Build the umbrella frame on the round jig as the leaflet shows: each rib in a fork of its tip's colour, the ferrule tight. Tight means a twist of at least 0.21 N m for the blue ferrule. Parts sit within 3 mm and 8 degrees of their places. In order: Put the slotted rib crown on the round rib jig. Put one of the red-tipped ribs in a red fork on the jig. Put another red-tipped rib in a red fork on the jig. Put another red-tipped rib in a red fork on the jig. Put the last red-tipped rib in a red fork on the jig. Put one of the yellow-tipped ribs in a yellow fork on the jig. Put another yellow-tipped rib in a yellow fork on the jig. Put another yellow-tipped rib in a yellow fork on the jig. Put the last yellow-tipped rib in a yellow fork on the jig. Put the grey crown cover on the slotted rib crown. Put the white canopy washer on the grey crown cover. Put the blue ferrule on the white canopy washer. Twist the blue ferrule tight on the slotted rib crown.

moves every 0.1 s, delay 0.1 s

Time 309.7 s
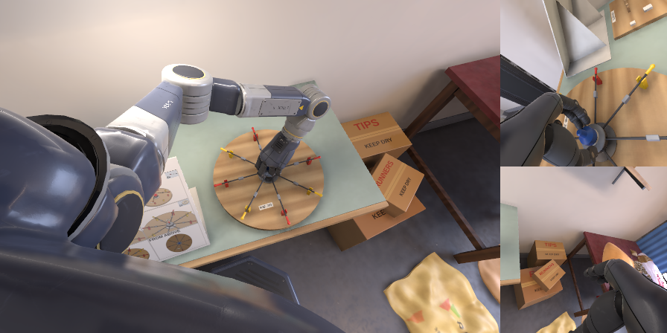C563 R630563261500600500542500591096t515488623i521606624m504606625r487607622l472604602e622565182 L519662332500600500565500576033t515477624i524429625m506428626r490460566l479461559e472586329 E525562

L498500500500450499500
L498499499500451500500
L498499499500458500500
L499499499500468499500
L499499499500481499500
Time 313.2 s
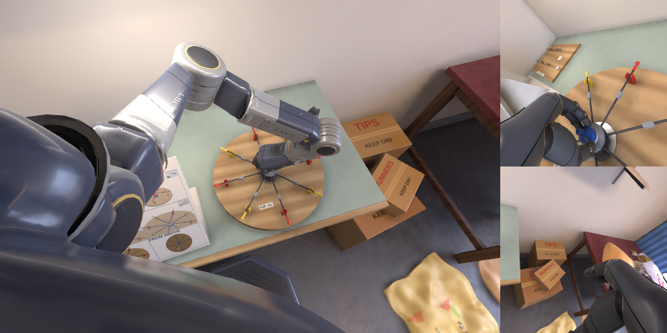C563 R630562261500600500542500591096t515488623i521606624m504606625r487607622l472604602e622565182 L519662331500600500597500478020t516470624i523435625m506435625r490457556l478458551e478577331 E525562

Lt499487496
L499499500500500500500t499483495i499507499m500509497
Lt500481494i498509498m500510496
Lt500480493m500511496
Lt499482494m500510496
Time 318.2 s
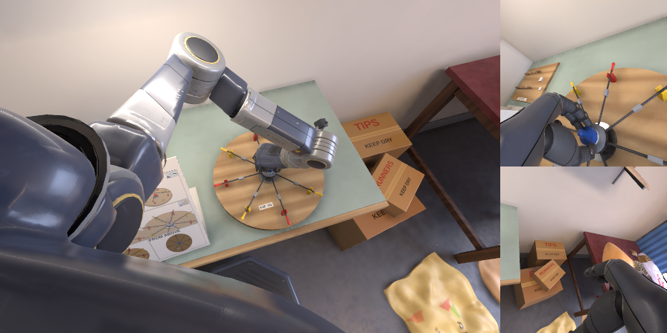C563 R630563261500600500542500591096t515488623i521606624m504606625r487607622l472604602e622565182 L519661331500600500586500450023t515473625i524435626m506435626r490460566l478461560e478573332 E525562

L499500499500502500500t502474490i498513495m500511494r500500497l501500497
L499501500500509500500t501482494i499510497m500508497r500500497l501499497
L499502500500516500500i499509497m500507497r500500497l501499497
L498501500500521500500t501481494i498510497m500508497r500500497
L498501499500523499500t500478492i498512496m500509496r500500497l500500498e494493503
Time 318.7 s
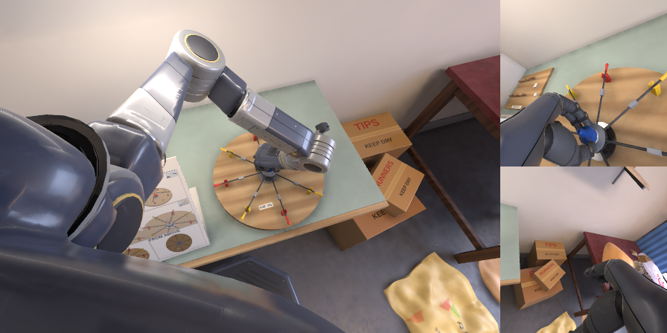C563 R630563261500600500542500591096t515488623i521606624m504606625r487607622l472604602e622565182 L519662331500600500577500436019t517470624i524436626m506437625r490460562l479460556e477571333 E525562

L499501500500523499500t500476491i498514495m500510496r500499497l500500498
L499500500500523500500t498474490i498515495l500500498
L500500500500524500500t497474490i498516495r500499498l500499498
L501500499500524500500r500499498l500499498
L501500499500522499500t495474490
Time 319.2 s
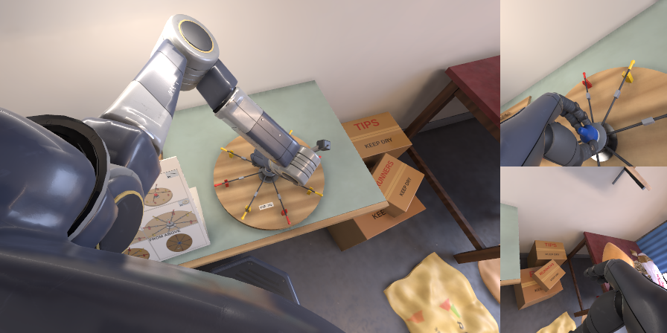C563 R630562261500600500542500591096t515488623i521606624m504606625r487607622l472604602e623565182 L519662331500600500547500412018t520470624i523435625m506439624r490459558l478459553e475567334 E525562

L501500499500519499500
L501500499500512499500t494476491m500507497r500499499l500499499
hold
L502499499499501500500t494478492i499516495m500505498r499499499
Lt493478492m500504498
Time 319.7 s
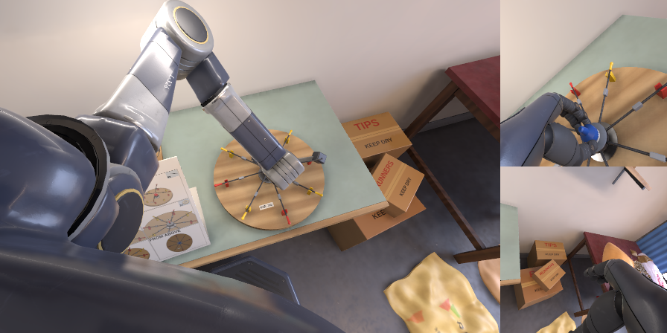C563 R630562261500600500542500591096t515488623i521606624m504606625r487607622l472604602e623565182 L519662331500600501523501403017t519470624i523434626m506440624r490458556l478458551e474562335 E525562

hold
L501500498t495485495i499511497m500503499
Lt499496499i499503499m500501500
Lt501501500i499499500m500499500
Lt501502500i499498500m501498500
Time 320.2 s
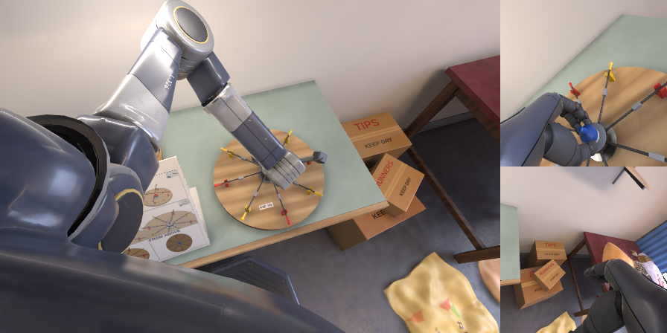C563 R630562261500600500542500591096t515488623i521606624m504606625r487607622l472604602e622565182 L519662331500600500522500403019t519470624i524433626m505439624r489457556l478458551e474562335 E525562

Lt500504500i499497500m501497500
Lt499505500i500497500m500495500r500500501
Lt498506500i500495499m500490501r500501502l500500503
Lt497505500i500497499m501489501r501502506l500501504
Lt497503500i500499500m501494501r500501504l501503506
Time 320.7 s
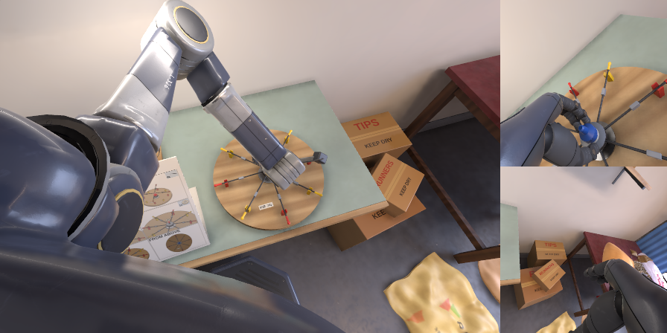C563 R630562261500600500542500591096t515488623i521606624m504606625r487607622l472604602e622565182 L519662331500600500522500402032t518477624i523428625m505431624r490458557l478458552e474562335 E525562

Lm501499500l501502503
Lm500501500r500500502
Lt499500500l500500502
Lr500500502
Lr500500502
